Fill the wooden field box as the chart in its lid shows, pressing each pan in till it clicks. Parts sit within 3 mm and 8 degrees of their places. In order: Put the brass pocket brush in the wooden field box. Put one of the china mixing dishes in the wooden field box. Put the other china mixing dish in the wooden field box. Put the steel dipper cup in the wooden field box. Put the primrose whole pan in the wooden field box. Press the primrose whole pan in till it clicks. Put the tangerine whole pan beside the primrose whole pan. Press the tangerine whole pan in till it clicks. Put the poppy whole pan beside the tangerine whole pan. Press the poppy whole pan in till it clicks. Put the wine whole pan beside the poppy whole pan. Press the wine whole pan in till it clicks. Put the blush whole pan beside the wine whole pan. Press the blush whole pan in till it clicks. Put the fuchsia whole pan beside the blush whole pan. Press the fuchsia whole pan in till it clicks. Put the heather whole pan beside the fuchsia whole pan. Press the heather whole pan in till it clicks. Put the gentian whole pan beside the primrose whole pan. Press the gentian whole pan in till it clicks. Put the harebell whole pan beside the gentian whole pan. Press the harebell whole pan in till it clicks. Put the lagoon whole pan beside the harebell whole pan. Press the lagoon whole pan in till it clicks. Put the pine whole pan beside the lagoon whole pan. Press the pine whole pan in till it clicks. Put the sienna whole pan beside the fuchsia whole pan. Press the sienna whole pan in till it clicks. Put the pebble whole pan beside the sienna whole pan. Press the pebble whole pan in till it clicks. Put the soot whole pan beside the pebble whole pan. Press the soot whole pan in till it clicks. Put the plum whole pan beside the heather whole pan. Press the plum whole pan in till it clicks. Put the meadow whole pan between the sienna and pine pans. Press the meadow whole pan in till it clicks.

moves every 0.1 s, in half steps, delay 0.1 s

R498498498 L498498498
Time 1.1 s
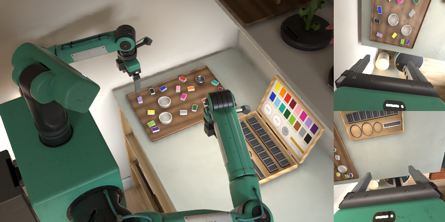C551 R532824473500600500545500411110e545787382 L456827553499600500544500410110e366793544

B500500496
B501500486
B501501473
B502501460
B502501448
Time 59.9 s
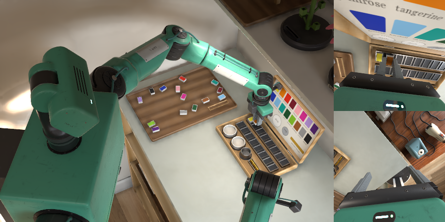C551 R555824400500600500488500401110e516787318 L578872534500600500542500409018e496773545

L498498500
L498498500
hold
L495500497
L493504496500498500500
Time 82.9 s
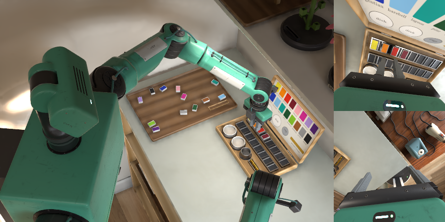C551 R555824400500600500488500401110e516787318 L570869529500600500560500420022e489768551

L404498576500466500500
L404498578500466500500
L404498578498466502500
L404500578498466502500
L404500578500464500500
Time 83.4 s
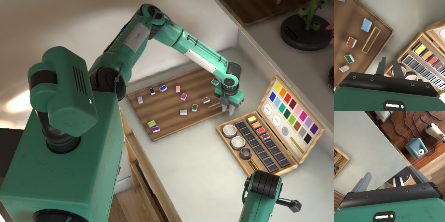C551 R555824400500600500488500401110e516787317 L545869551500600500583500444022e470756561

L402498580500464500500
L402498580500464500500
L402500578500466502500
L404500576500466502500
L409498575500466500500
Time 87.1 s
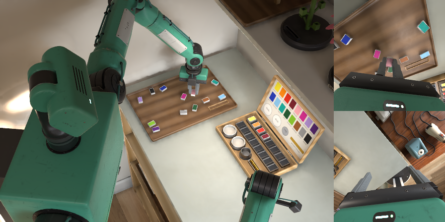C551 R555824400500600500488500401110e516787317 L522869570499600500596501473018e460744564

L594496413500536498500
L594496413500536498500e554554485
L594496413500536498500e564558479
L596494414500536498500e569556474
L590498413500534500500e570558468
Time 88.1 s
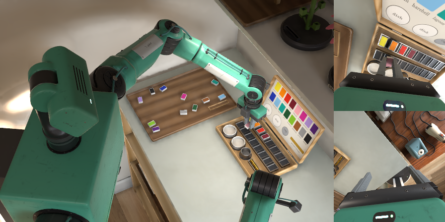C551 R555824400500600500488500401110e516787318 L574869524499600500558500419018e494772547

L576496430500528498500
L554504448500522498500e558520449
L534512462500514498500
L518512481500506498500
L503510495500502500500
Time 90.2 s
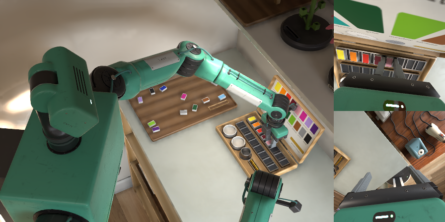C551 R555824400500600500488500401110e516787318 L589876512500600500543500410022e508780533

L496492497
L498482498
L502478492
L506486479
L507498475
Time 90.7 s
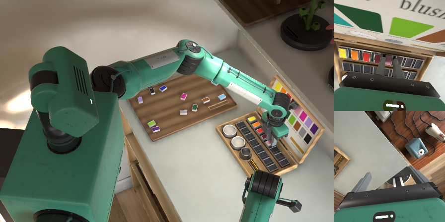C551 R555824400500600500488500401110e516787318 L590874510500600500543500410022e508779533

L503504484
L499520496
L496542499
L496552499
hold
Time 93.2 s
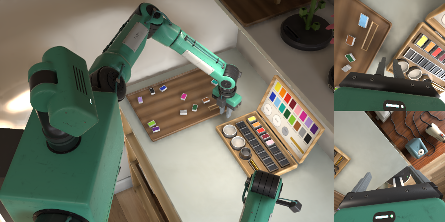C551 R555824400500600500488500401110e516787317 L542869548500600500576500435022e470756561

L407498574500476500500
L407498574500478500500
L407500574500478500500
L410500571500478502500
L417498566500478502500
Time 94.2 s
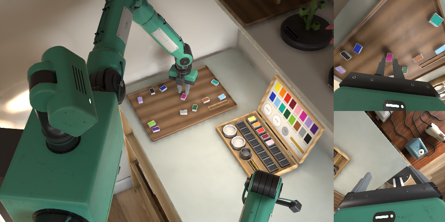C551 R555824400500600500488500401110e516787317 L505872578500600500593500462022e457739564

hold
hold
hold
L499508496500500500507
L499520494
L499524496
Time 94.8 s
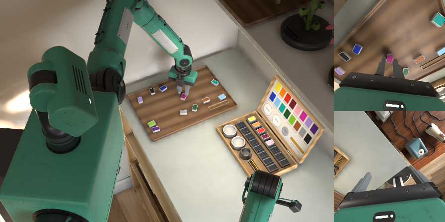C551 R555824400500600500488500401110e516787317 L505874577500600500593500462029e458741564

L498518498
L496508497
L496500499
hold
hold
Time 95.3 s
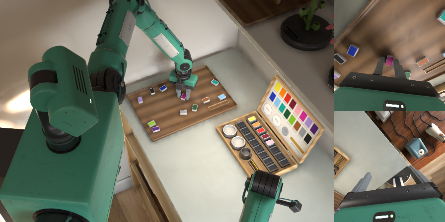C551 R555824400500600500488500401110e516787317 L505878577500600500593500462029e459743564

L498498498500500500471
hold
hold
hold
L498496498
L498482498
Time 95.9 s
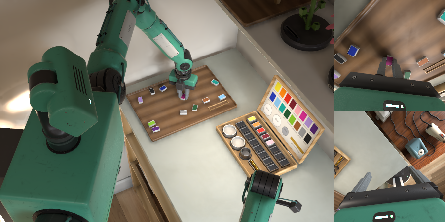C551 R555824400500600500488500401110e516787317 L505878577500600500593500462018e459743564

L501466496
L513456486500504500500
L530456472500508500500
L553470452502514500500
L571488435500518500500
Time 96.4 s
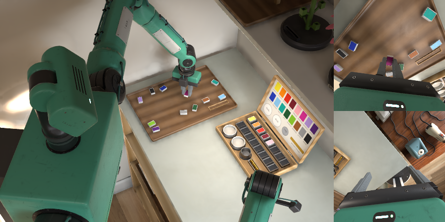C551 R555824400500600500488500401110e516787317 L512869571500600500590500457018e457739564

L585498426500520500500
L590498421500522498500
L591496419500524498500
L591494419500524498500e554554485
L591496419500522498500e564554479
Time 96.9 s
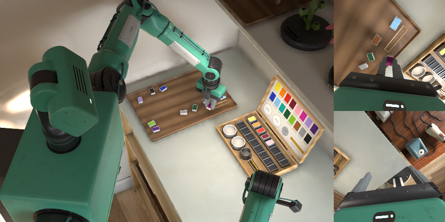C551 R555824400500600500488500401110e516787317 L536869551500600500579500439018e467753562

L597494416500524498500e571558472
L593498417502524500500e571562466
L590496421502522500500e569560461
L591496419500522500500e577554455
L589496418500524498500e578548449
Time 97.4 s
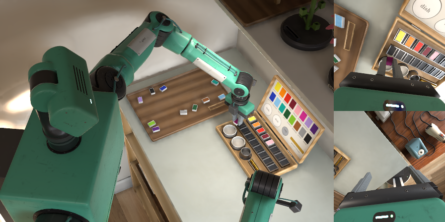C551 R555824400500600500488500401110e516787317 L563869529499600500564501423018e486768553

L591496417500524498500e584544440
L589498418500524498500
L583496425500522498500
L573498436500518500500
L555504450500514500500
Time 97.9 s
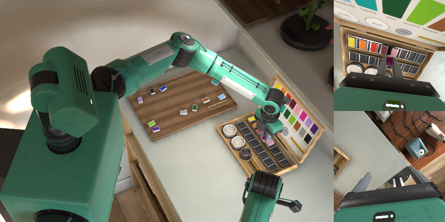C551 R555824400500600500488500401110e516787318 L587869508499600500547500412018e506777536

L534510466500510498500
L516512483
L503510495
hold
hold
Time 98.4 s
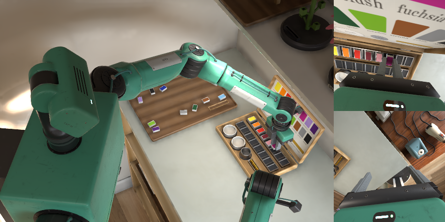C551 R555824400500600500488500401110e516787318 L592872504500600500543500410018e510780531

hold
L495502495
L493506494
L493508496
L496506499
L496508497
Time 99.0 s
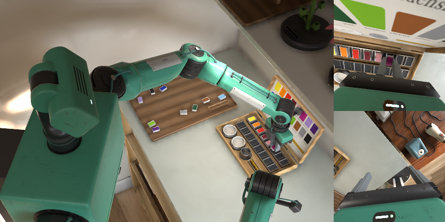C551 R555824400500600500488500401110e516787318 L591874504500600500543500410018e510781530

L496508497
L498508500
L498504500
hold
L498502500
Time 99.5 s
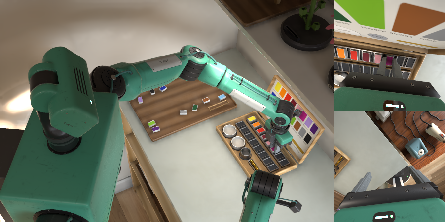C551 R555824400500600500488500401110e516787318 L591876504500600500543500410018e510782530

hold
hold
L496502499500500500510
L496502499500500500504
hold
L498498500
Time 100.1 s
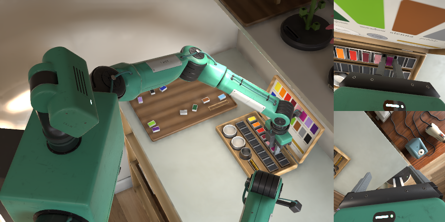C551 R555824400500600500488500401110e516787318 L591876504500600500543500410022e510782529

L498492498
L498484498
L504480493
L510486482
L511496478
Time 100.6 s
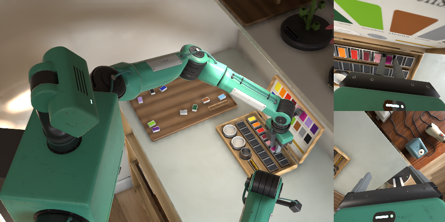C551 R555824400500600500488500401110e516787318 L593874502500600500543500410022e511782529

L505504485
L501520494
L498542500e514518472
L496554499
hold
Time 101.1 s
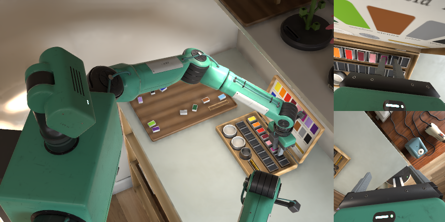C551 R554823400500600500488501401110e516787318 L594875500501600501543501410023e514782525

L496554499
hold
hold
L496514499
L496480501
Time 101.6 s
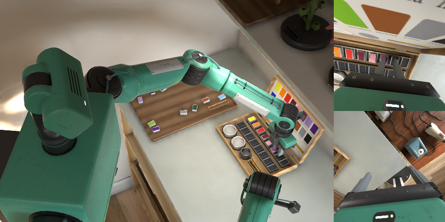C551 R555824400500600500488500401110e516787318 L594875500499600502543503410023e514782525

L489464504495498497500
L476458507496494497500
L458472514498490498500
L451488520500488498500
L442498531500484500500
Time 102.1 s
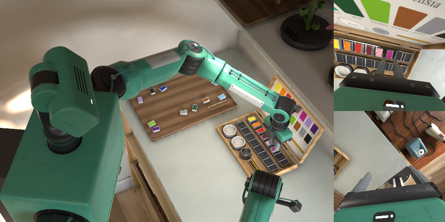C551 R555824400500600500488500401110e516787317 L587869504500600501548500413022e507778535

L433500537498480502500e456480546
L417500546500476502500
L401498551500472500500
L390498555500470500500
L390498557500470500500
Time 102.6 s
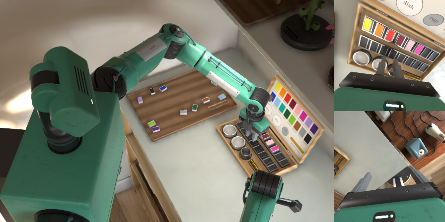C551 R555824400500600500488500401110e516787318 L564869517500600500568500426022e489770551

L392500557500468500500
L392500559500468502500
L392498557498468502500
L390498559498468500500
L388500558500470500500
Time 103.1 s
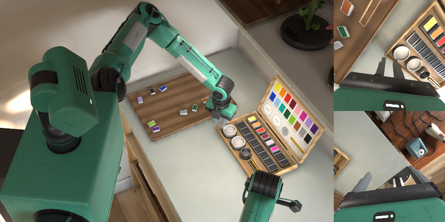C551 R555824400500600500488500401110e516787318 L534869533500600500587500450022e468755561

L388500558500470502500
L392498557500468502500
L390500557500468500500
L392500557500468500500
L390500559500468500500e465448501
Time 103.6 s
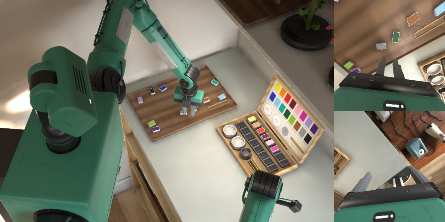C551 R555824400500600500488500401110e516787318 L504869549500600500598500478022e456736564

L390498559500468500500e465456499
L390498557500468502500
L390500557500470502500
L392500557500470500500
L399500552500470500500
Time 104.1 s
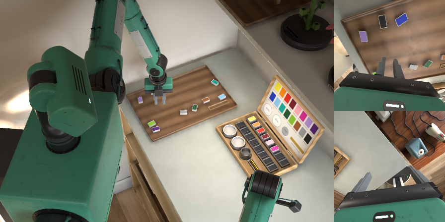C551 R555824400500600500488500401110e516787318 L474869565500600500600500508022e449725563

L413500545500474500500
L433506535500482500500
L454512523500488500500
L476516509
L491512502
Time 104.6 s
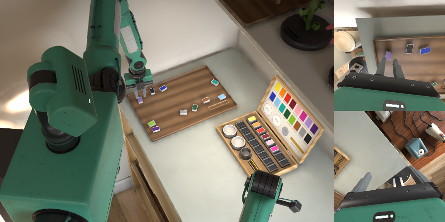C551 R555824400500600500488500401110e516787317 L459872574500600500597500523022e445726563

L498506498
hold
hold
L498498498500498500500
hold
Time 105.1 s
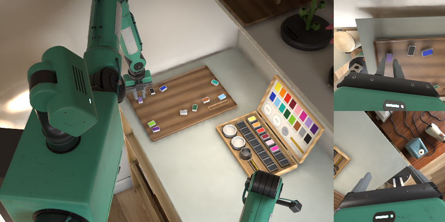C551 R555824400500600500488500401110e516787318 L459873574500600500597500524022e445727564

L498498500500500500507
L496504501
L493510503
L496512501
L496512501
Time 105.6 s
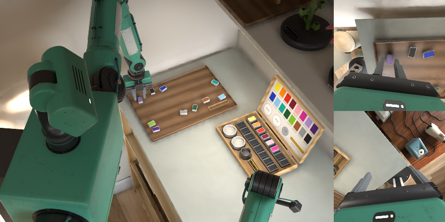C551 R555824400500600500488500401110e516787317 L458875575500600500597500524029e445729564

L498514500
L498514498
L498508498
hold
hold
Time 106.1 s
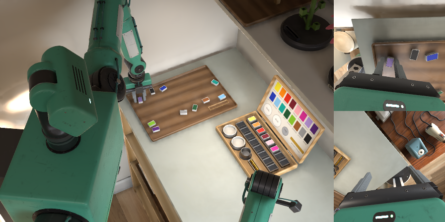C551 R555824400500600500488500401110e516787317 L458878575500600500597500524029e447731564

L496498497500500500471
hold
hold
hold
L498494498
L498482498
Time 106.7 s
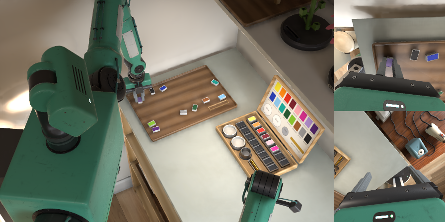C551 R555824400500600500488500401110e516787317 L458878575500600500597500524018e446731564

L501468496
L517458489502506500500
L536456475500512500500e503468495
L562470460500518500500e513484497
L584488448500524498500
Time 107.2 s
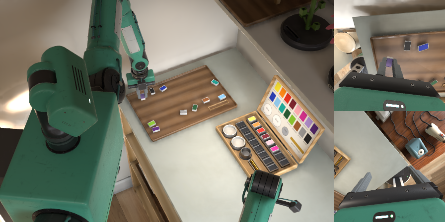C551 R555824400500600500488500401110e516787318 L466869570500600500599500516018e447723563

L598498441500530500500
L607498437500534500500
L610498433500534498500
L608496435500532498500
L608496435500532498500
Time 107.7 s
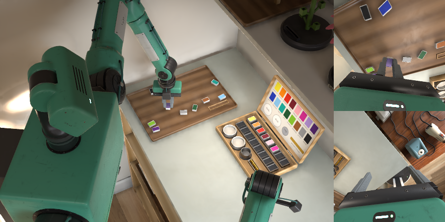C551 R555824400500600500488500401110e516787318 L495869554500600500599500486018e453732564

L608496435500534498500
L607498437500534500500
L609496437500532500500
L605496436500532498500
L608496435500534498500
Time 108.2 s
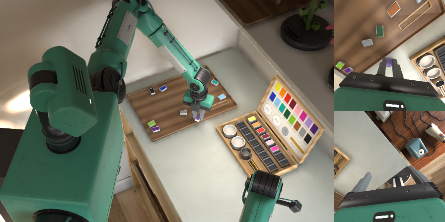C551 R555824400500600500488500401110e516787318 L525869537500600500590500456018e464749563

L608496435500532498500
L607496437502532498500e570570470
L607498437502532498500e578568461
L608496435500532498500e579562455
L606496434500532500500e585558446
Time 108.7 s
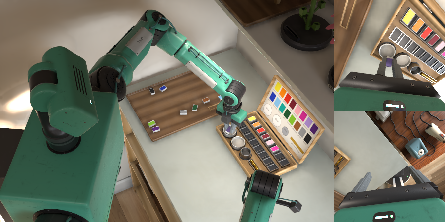C551 R555824400500600500488500401110e516787318 L556869519500600500572500430018e483768554

L605496436500530500500e586554438
L608498435500530498500e588548431
L605498436500528498500e587540424
L596496440500524498500e581532423
L585496446500522498500e573526425
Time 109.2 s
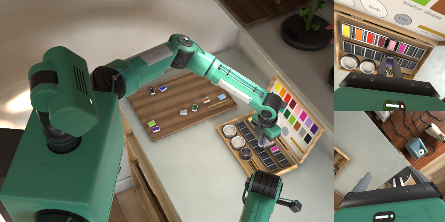C551 R555824400500600500488500401110e516787318 L585869503499600500551500414018e505779536

L564504460502516498500e557520434
L541512472502510498500
L519512486500504498500
L505510497
hold
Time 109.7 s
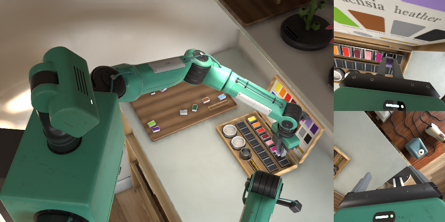C551 R555824400500600500488500401110e516787318 L596872496500600500543500410018e514783525

L496500499
hold
hold
L496504497
L496512499500502500500
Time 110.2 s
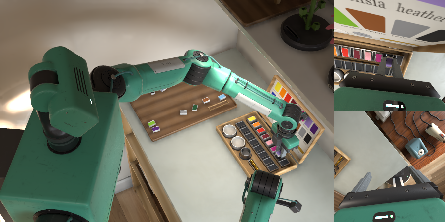C551 R555824400500600500488500401110e516787318 L596873496500600500543500410018e514783525

L496514499
L498510500
L498506498
L498504498
L496502497
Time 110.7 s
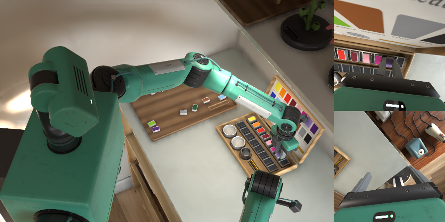C551 R555824400500600500488500401110e516787318 L596876497500600500542500409018e514785524

hold
hold
L496498497500500500510
L496498499500500500504
hold
hold
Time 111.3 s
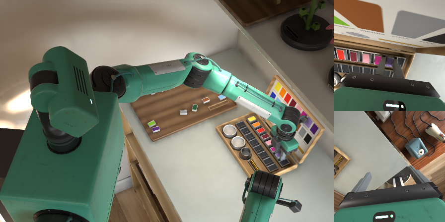C551 R555824400500600500488500401110e516787318 L595876497500600500542500409022e514785524

L498496498
L498488498
L499478496
L503482486
L507492475
L505502478
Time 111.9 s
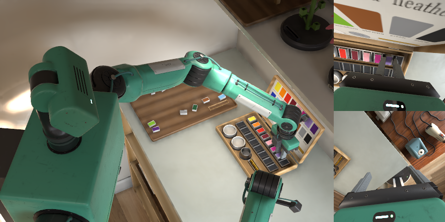C551 R555824400500600500488500401110e516787318 L596874495500600500542500409022e515784523

L500510488
L498530498
L496550499
L496554499
hold
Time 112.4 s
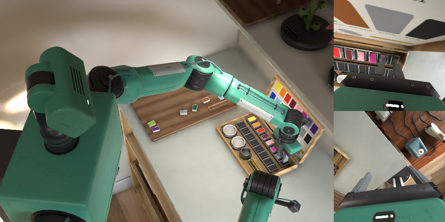C551 R554823400500600500488500401110e516787318 L597875493501600501543501410023e517786519

hold
hold
L496514501
L496480501e490484527
L491464506
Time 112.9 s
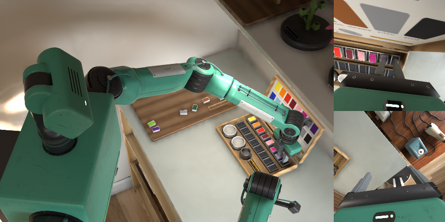C551 R555825400500600500488500401110e516787318 L597875493499600502542503409022e516785521

L479458514496498497500
L461470522
L453486531500496498500
L444498545500496500500
L435502558498496500500
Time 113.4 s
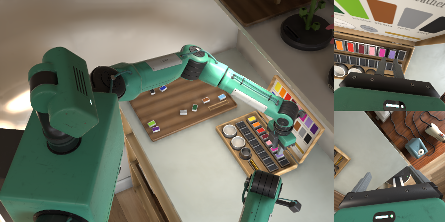C551 R555824400500600500488500401110e516787318 L589869499500600501544501410022e507780534

L420500569498494500500
L406498578500492500500
L399496581500492500500e425456564
L399498581500494500500
L399500583500494502500
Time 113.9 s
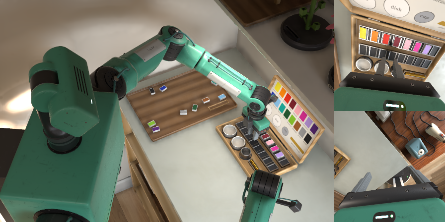C551 R555824401500600500488500401110e516787318 L566869519501600500549500413022e487770552

L398500585500492502500
L400500585500492500500
L398500585500492500500
L398498585500492500500
L399498583500494502500
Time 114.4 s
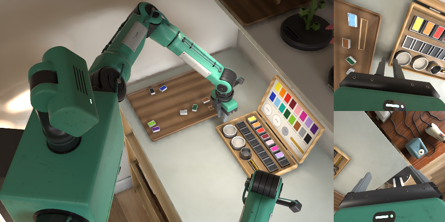C551 R555824400500600500488500401110e516787317 L538869543500600500556500417022e467753562

L398500585500494502500
L399500581500492500500
L399498583500492500500
L399498583500492500500
L398500585500494500500
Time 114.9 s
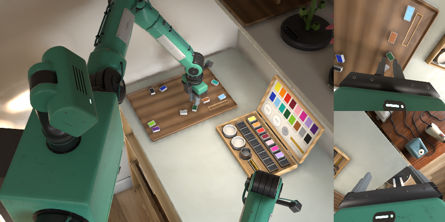C551 R555824400500600500488500401110e516787317 L511869566500600500561500421022e456737564

L401500583500494500500e473474501
L408498577500492500500e475486501
L419500567500494500500e484492501
L436506550502496500500e496502501
L460512533
